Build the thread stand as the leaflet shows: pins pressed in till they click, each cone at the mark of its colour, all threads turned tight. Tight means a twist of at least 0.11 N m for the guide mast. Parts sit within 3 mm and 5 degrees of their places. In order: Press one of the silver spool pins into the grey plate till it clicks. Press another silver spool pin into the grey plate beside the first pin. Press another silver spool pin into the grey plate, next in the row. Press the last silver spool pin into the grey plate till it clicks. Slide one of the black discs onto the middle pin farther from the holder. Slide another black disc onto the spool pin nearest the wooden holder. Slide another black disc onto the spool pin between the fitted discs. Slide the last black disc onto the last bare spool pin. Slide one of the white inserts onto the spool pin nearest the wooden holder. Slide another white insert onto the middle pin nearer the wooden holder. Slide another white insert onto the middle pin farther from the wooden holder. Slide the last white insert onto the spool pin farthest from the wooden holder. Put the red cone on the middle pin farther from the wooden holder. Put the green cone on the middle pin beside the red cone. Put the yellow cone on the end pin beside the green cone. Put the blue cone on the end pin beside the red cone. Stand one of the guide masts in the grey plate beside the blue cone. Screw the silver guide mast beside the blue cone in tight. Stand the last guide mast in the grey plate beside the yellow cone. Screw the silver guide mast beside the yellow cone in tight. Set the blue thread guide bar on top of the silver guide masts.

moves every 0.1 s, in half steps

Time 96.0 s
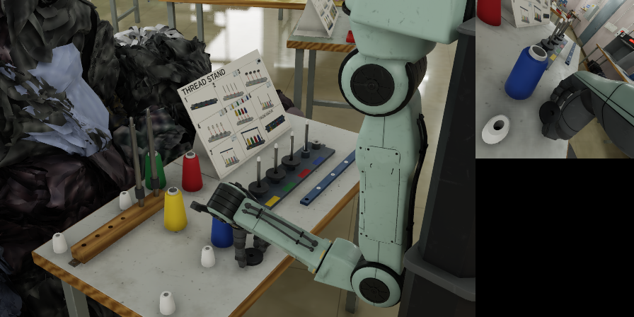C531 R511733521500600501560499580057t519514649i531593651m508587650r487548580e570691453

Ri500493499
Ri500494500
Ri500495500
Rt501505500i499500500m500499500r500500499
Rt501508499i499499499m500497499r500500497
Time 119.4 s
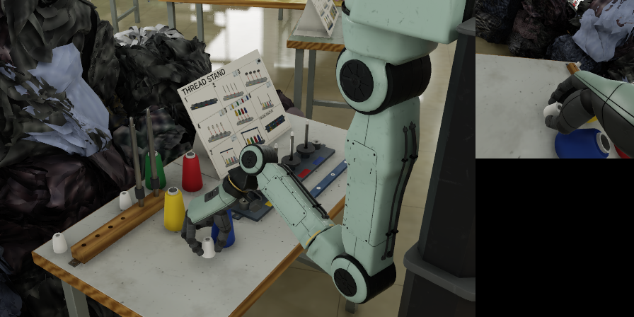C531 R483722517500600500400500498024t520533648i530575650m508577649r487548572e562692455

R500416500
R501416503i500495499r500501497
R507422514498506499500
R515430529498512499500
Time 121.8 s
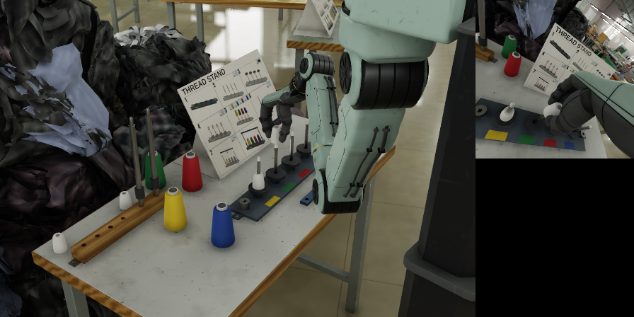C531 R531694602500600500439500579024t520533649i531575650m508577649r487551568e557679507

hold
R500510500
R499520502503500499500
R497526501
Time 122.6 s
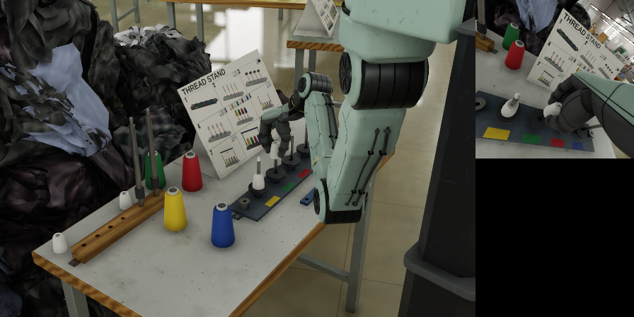C531 R531709603500600501439500579024t520533649i531575650m508577649r487551567e557682502

R500570500
R500554500
R501536498
R501522498
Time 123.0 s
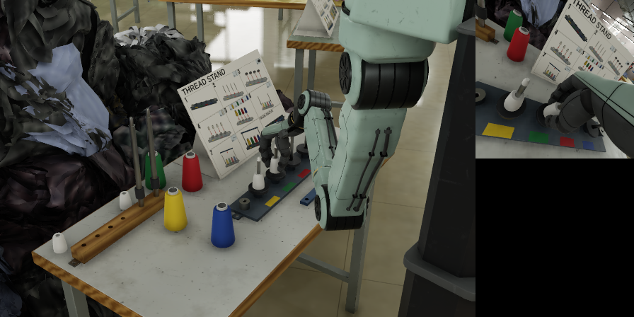C531 R531719602500600501439500579024t520533649i531575650m508577649r487551567e557683498

R500514500
R500506500
Rt500510498
hold
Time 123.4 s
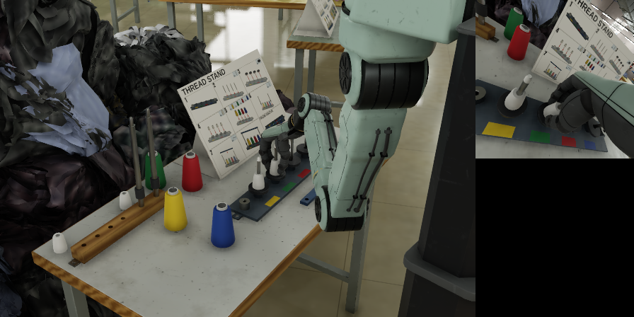C531 R531721603500600501439499579024t520533649i531575650m508577650r487551567e558684498

hold
Rt500505499i499498499m500498499
R500498500t501500500i500500501m500499500
R500494500t500499500i500501500m500501500
R499490502
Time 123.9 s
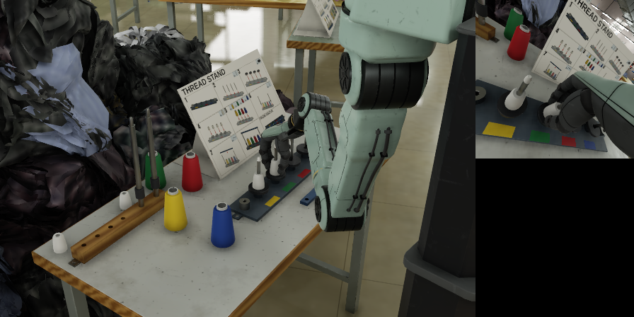C531 R531720602500600501439499579026t520532649i531576651m508577650r487551567e558684498

R499478502t500499500i500501500m500501500
R500462500i500502500m500501500
R500436500t500495500i500505500m500505500r500500501
R500418500t500493500i500510500m500508500r500498506
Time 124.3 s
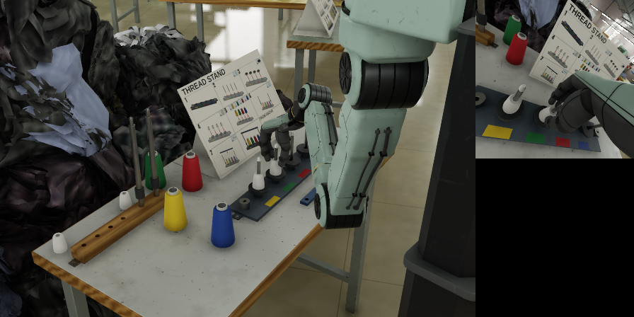C531 R531711603500600501439499579030t520530649i531578650m508580650r487551567e557683500

R500412500t500491500i500511500m500510500
R497418496t500495500r500499506
R484440482r500499506
R467462462r500499506
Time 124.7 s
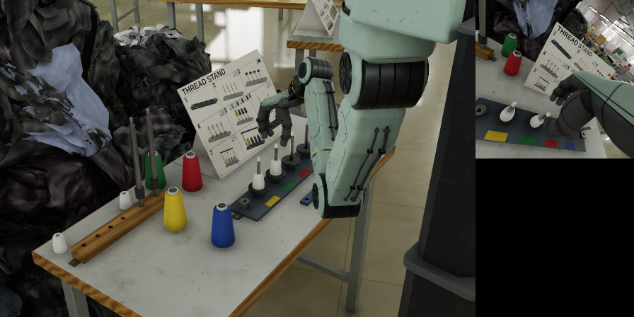C531 R529694601500600502439499580048t520522649i531589650m508589650r487549575e557680505

R446480441
R432490428498502499500
R423496424
R418500426
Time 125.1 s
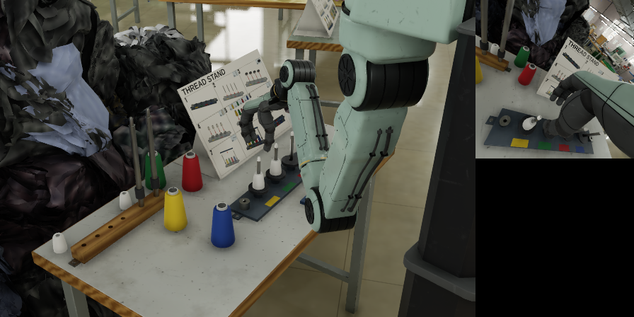C531 R515691586501600501440499580048t520522649i531589650m508590650r487548579e552684496

R416504429497502501500
R415508431
R414510435499502502500
R410510438
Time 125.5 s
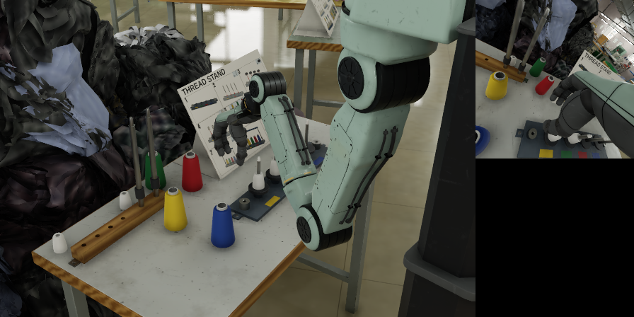C531 R497693571501600501442500581048t520522649i531589650m508590650r487548579e547687486

R407510439500502500500
R407512443
R407514445499502502500
R405516448
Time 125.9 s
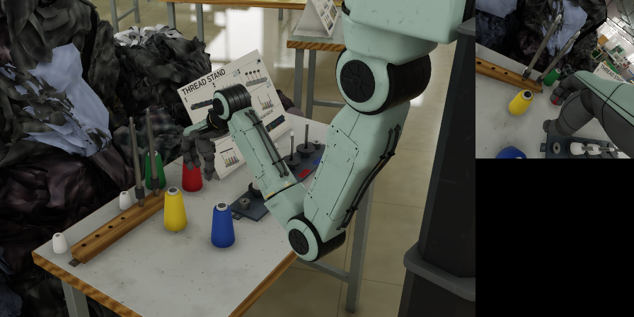C531 R476696558501600501443500582048t520522649i531589650m508590650r487548579e541687481

R404516450499502502500
R402516454
R401518456499502502500
R401520457
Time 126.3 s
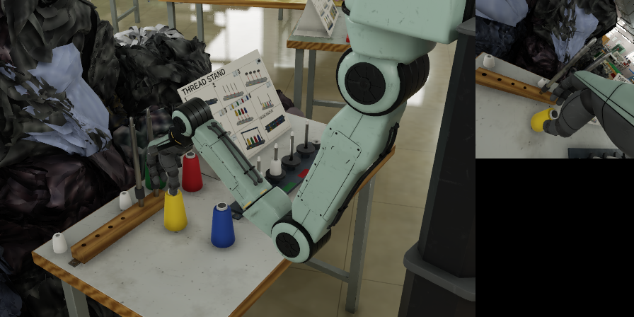C531 R455699548501600500445500583048t520522649i531589650m508590650r487548579e533686479

R399520461499502502500
R399520466
R397522469499502502500
R396524471
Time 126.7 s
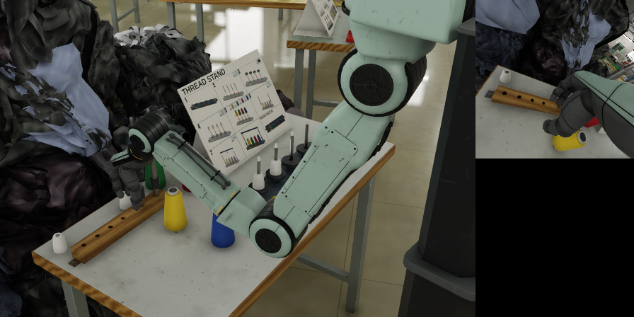C531 R432704540501600500446501584048t520522649i531589650m508590650r487548579e521681480

R397524474501502503500
R398524476501502503500
R398526481501502503500
R400526486501502503500
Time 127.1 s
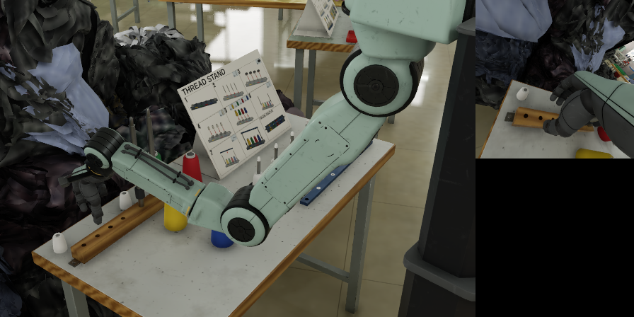C531 R409710534501600500448501585048t520522649i531589650m508590650r487548579e506673480

R409526490
R421524494
R437524497
R455522501501502503500
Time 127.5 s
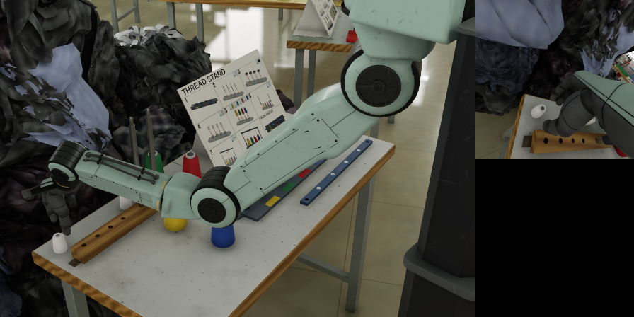C531 R391716532501600500448501585048t520522649i531589650m508590650r487548579e492662481

R474516503
hold
hold
hold
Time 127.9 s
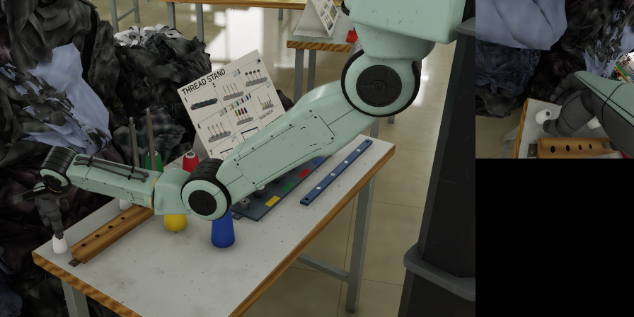C531 R388718532500600500449500586048t520522649i531589650m508590650r487548579e489659482

hold
hold
R501502503
hold
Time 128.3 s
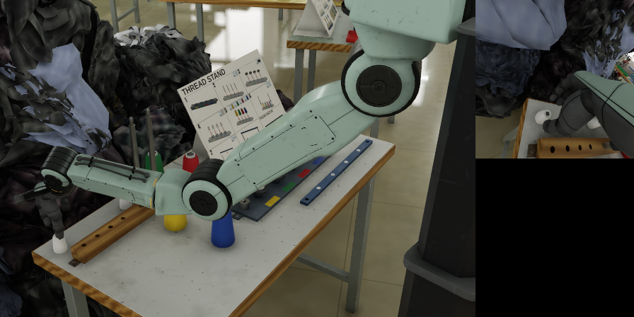C531 R388718533500600500449500586048t520522649i531589650m508590650r487548579e489660482

hold
hold
R500512500t499504500i500496500m500497500
R500528500i500498500m500499500
R500538500t500508498i499496499m500497499r500500498
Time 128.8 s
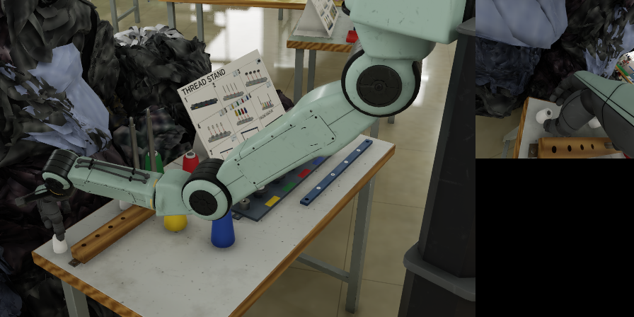C531 R388721533500600500449500586043t519525649i531587650m508588650r487548579e489659482

R500538500t500501500i500499500m500498500r500500501
R500530500r500500501
R500518500
R500508500
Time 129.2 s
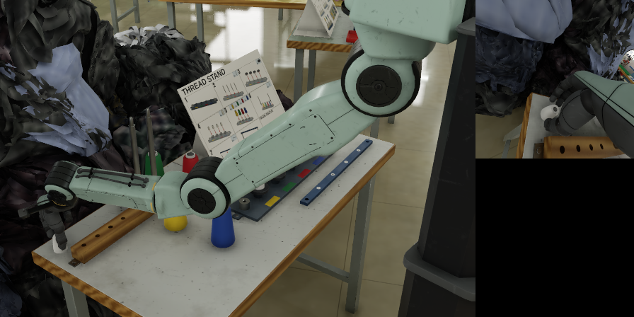C531 R388728533500600500449500586041t519526649i531586650m508586650r487548580e488659482

hold
R500500500
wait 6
Rt500505500i500496500m500497500
Rt500506500i500494500m500495500
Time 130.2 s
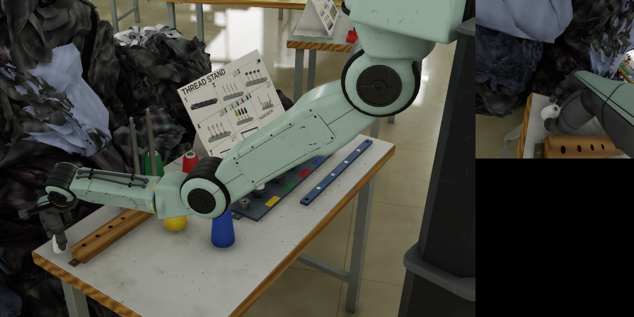C531 R388728533500600500449500586037t519529649i531584650m508584650r487548580e488659482

Rt500506500i500494500m500495500
Rt500505500i500494500m500495500
Rt500505500i500494500m500495500
Rt500505500i500494500m500495500
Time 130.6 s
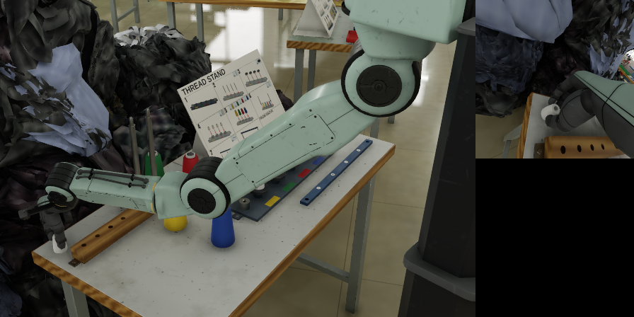C531 R388728533500600500449500586023t519535649i531576650m508578650r487548580e488659482

Rt500505500i500494500m500495500
Rt500503499i499498499m500499499
Rt501507498i499497499m500498499r500500498
Rt501511496i499496498m500497498r500500496
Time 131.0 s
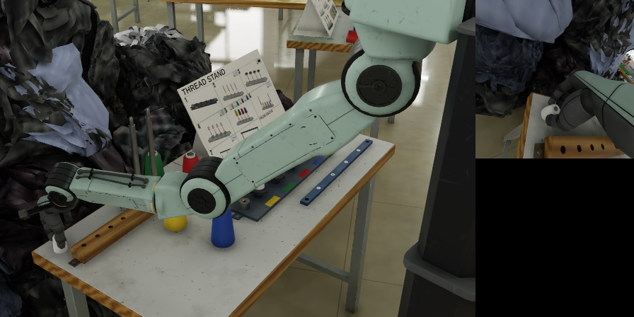C531 R388728533500600500449500586021t519536649i531575650m508577650r487548579e488659482

R501490498t501511497m500496498
R501474498t501511497i499494498m499494498r500500496
R511460501r500500497
R528450502r500500497
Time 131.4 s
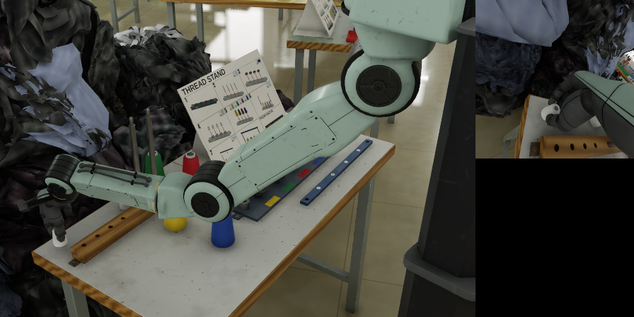C531 R390722533500600500449500586020t519537648i531575650m508577650r487548574e490660482

R540444504r500501497
R554446503
R565454507r500501497
R577458510
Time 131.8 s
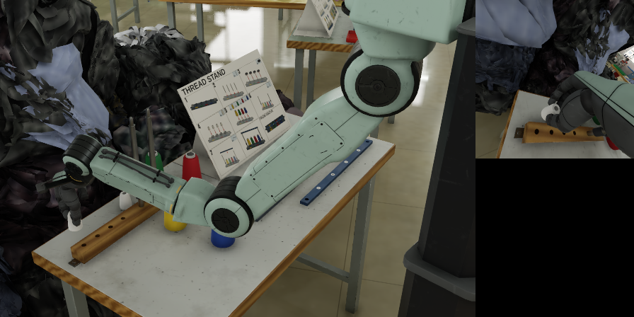C531 R402710534499600501449499586020t519537648i531575650m508576650r487550570e500669480

R588458515r500501497
R599460520
R602464522
R603468526r500501499
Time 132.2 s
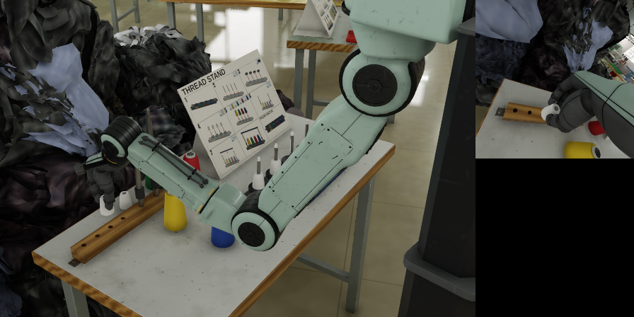C531 R423702538499600501449499586020t519537648i531575650m508576650r487551568e513678480

R604472529
R604474533
R603476535499502497500
R601478539
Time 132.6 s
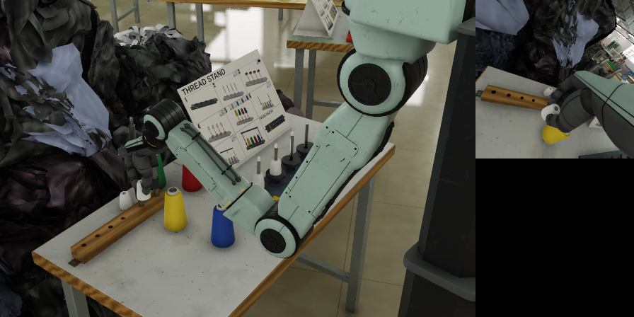C531 R446696545499600501449499586020t519537648i531575650m508576650r487551567e525683480

R600480541
R600482545
R601484548
R599484549
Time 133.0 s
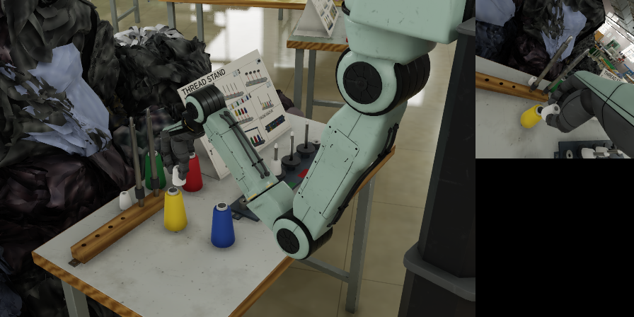C531 R468692555499600500449499586020t519537648i531575650m508576650r487551567e535686482

R597486552
R593486555
R593488557
R592490559
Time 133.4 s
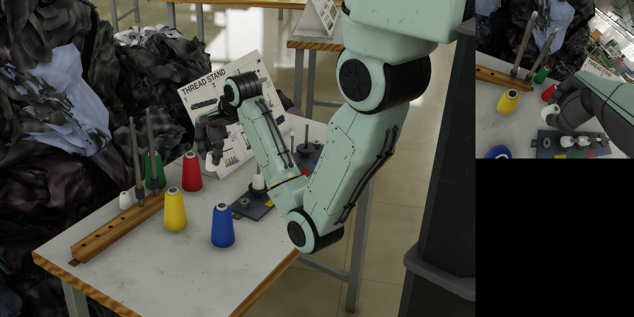C531 R488689567499600500449500586020t519537648i531575650m508576650r487551567e542686486

R591490561501502498500
R589492564
R586494565
R585496569t500510497
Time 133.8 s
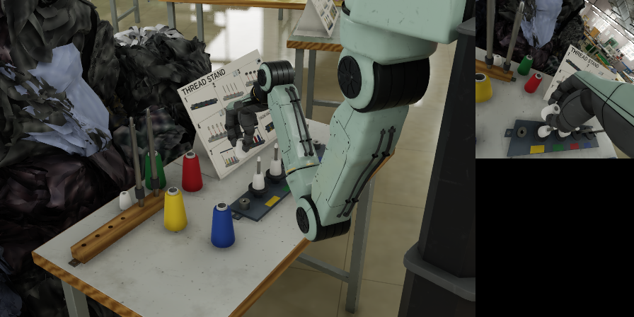C531 R508688581500600500450500586020t519537648i531575650m508576650r487551567e548685493

R583494572500502500500
R580496573
R578498574
R577500576
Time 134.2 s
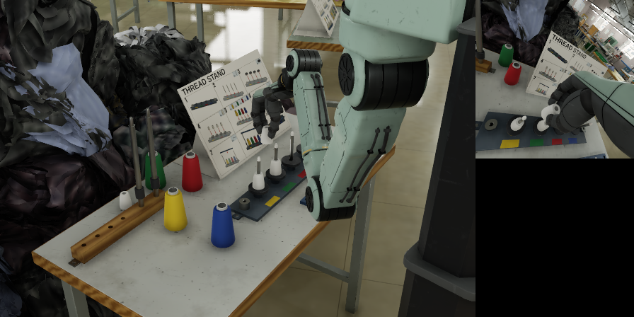C531 R526687598499600499450500587020t519536648i531574650m508576650r487551567e553681504

R573504579
R570506582
R564508579
R552508569
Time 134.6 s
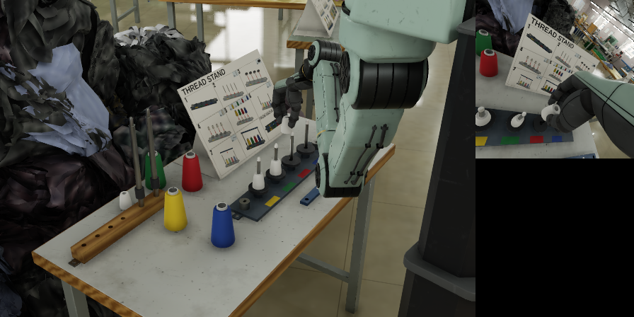C531 R541689615499600499450500587020t519536648i531574650m508576650r487551567e559674516

R534510549503502499500
R518510528
R504506511
R499500502
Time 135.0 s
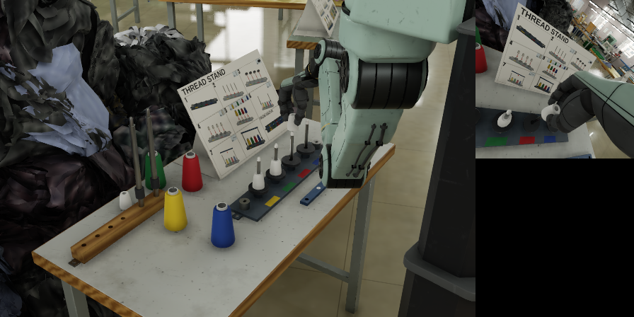C531 R544690621499600500451500587020t519536648i531574650m508576650r487551567e562671520

R498500499
hold
hold
R499510497504500500500
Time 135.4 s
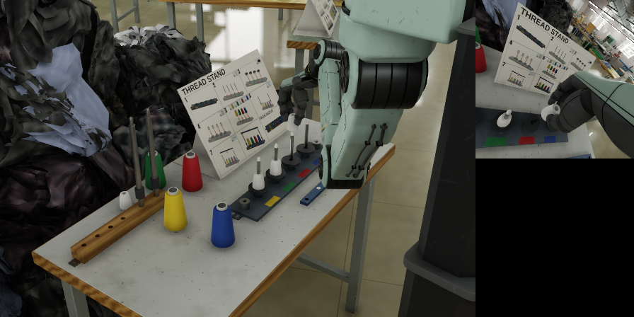C531 R544690621500600501451499587020t519536648i531574650m508576650r487551567e562671520

R499520497
R499526497503500499500
R498532499
R498550499
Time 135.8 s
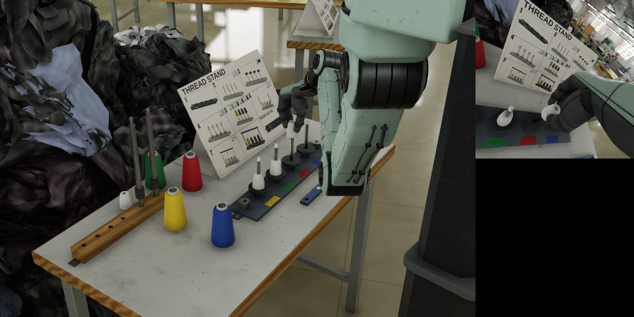C531 R544697620500600503451498587020t519536648i531574650m508576650r487551567e561674516

R500564500
R501572498
R501568498502500501500
R500554500
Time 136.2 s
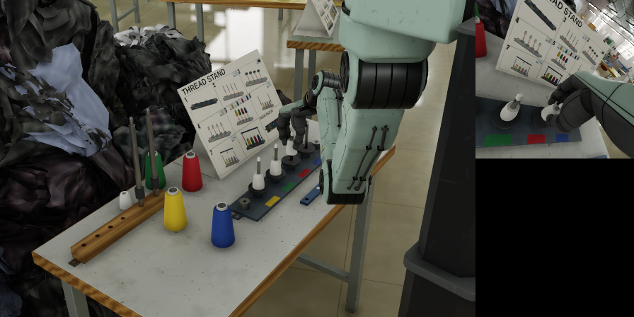C531 R544712620500600502451498587020t519536648i531574650m508576650r487551567e561676512

R500536500
R500522500
R501516498
hold
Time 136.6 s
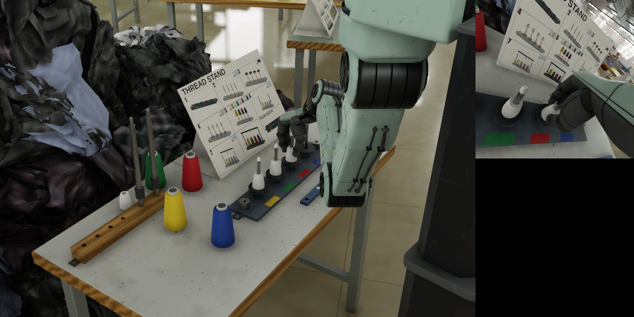C531 R544717620500600503451497587020t519536648i531574650m508576650r487551567e561677511

R500502500
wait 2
R498498499t501507499i499495499m500496499
R498496499t500503500i500498500m500499500
R500494500t500499500i500501500m500501500
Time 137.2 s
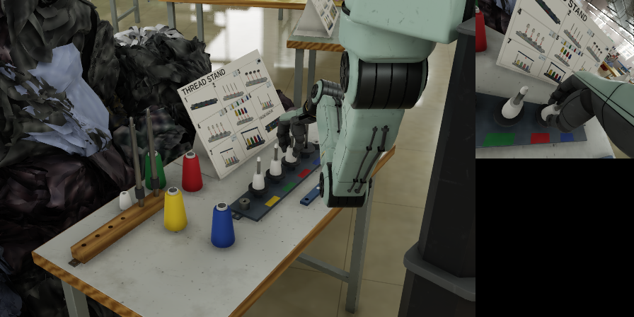C531 R544717620500600503451497587021t518536649i531574650m508577650r487551567e561677510

R500492500
R500480500i500501500m500501500
R500464500t500499500i500501500m500501500
R500438500t500497500i500504500m500503500
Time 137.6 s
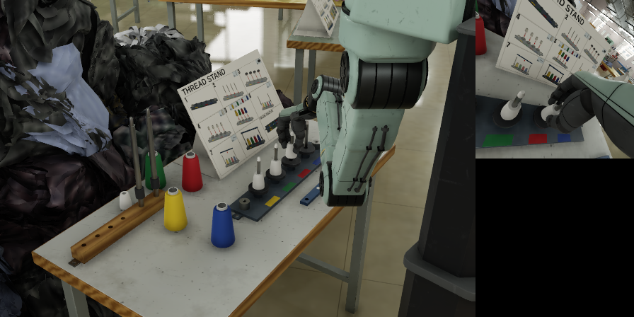C531 R544712620500600503451497587024t518534649i531576650m508578650r487551567e561677511

R497416501t500493500i500509500m500507500r500499503
R486404507t501491500i500511500m500509500r500497507
R470404512t501491500i500510500m500509500r500498509
R447414519500500496500r500499507
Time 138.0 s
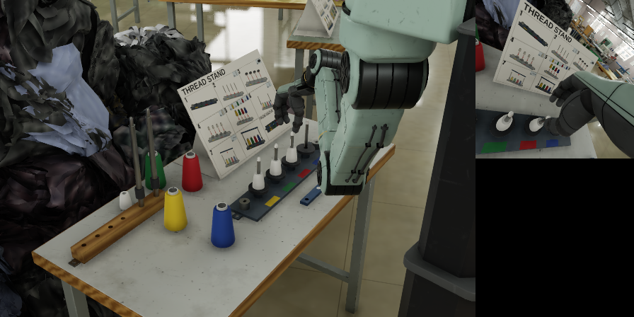C531 R541693622500600504451497587043t519525649i531587650m508588650r487549574e560673518

R425428522501500494500r500500505
R410442522503500495500
R404452521503498495500r500500502
R400458515503498493500
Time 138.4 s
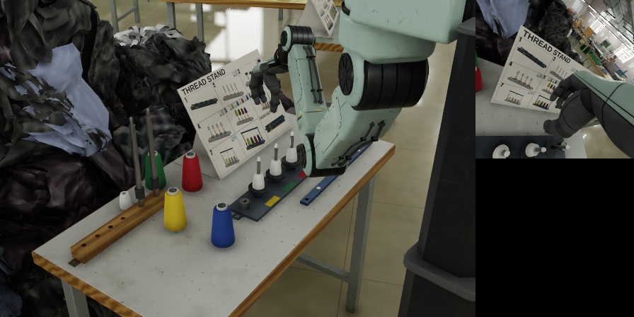C531 R525680626504600505451498587048t519523649i531590650m508590650r487549579e550665526

R398462509504500491500
R395468503506500492500
R394470499506498492500
R394474490506498492500
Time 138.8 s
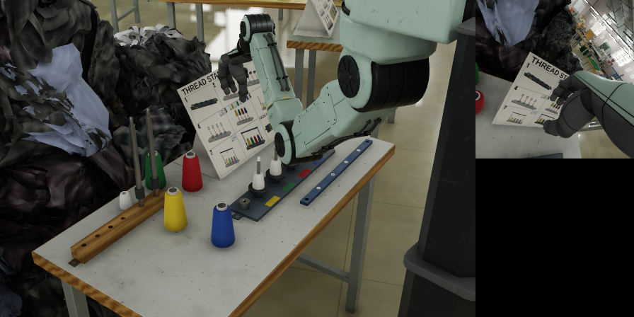C531 R500672628511599508450499587049t519522649i531590650m508590650r487549580e536659530

R394476485506500492500
R395480479504500491500
R396482471504498491500
R395484464506498492500
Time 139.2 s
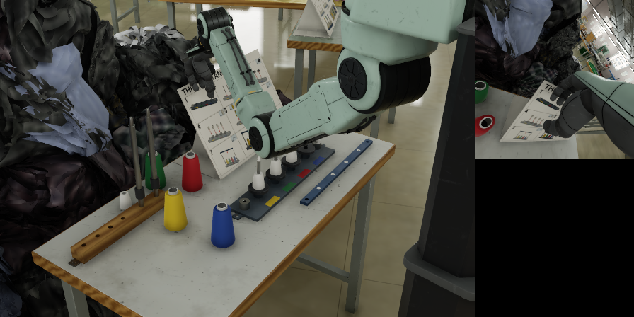C531 R477667624518598511449499586049t519522649i531590650m508590650r487549580e522654528

R398486458506500492500
R401488453506500492500
R406494447504498491500
R409500439504498491500
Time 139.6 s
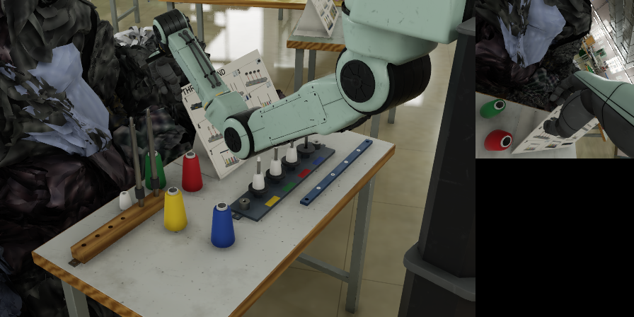C531 R455665613525596515449500586049t519522649i531590650m508590650r487549580e508650522

R411504436503500493500
R416510429503500493500
R422516426503498493500
R429528425503498495500
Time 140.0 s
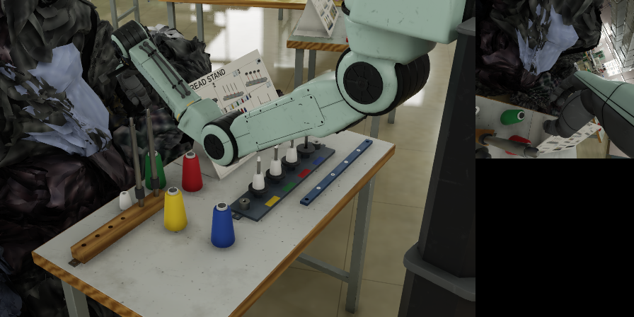C531 R437667598530594518449500586049t519522649i531590650m508590650r487549580e497649513

R436540425502500496500
R447558429
R457572436501500498500
R469586452
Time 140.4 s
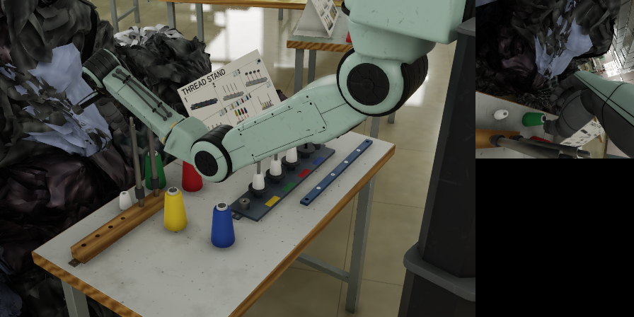C531 R425679583532593519449500586049t519522649i531590650m508590650r487549580e493653503

R481598469
R493606486
R498606495
R500600500
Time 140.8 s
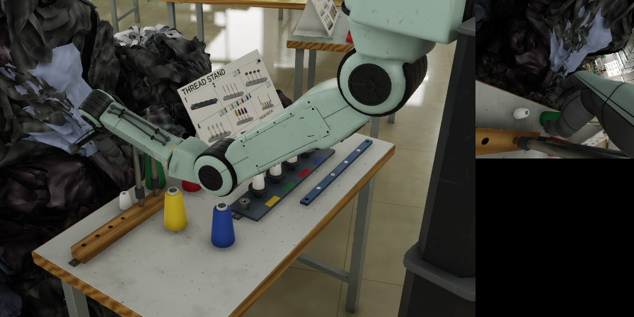C531 R422701578533592519449501586049t519522649i531590650m508590650r487549580e495657499

R500592500
R502568501
R501544503
R501520503
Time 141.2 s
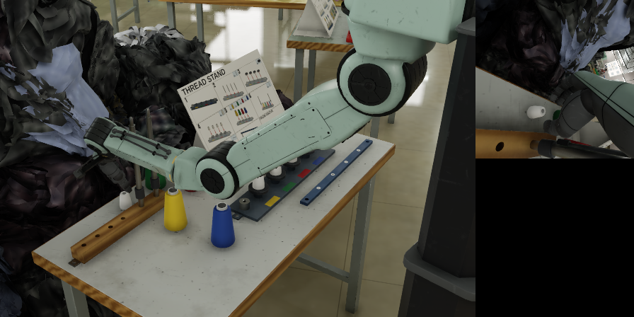C531 R422717578533593519449501586049t519522649i531590650m508590650r487549580e496658498

R500504500
hold
R500500500
R500502500t500502500i500497500m501498500
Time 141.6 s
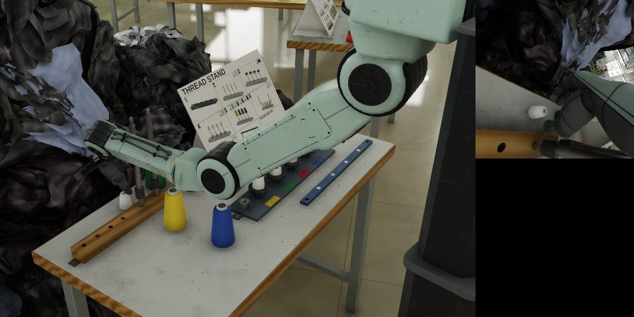C531 R422718578532593519449500586049t519522649i531590650m508590650r487549580e496659498

R499514502t500501500i500499500m501499500
R499528502t500505499i499497499m500498499r500500499
R500536500t500501500i500498500m500498500r500499500
R500538500i500499500m500499500
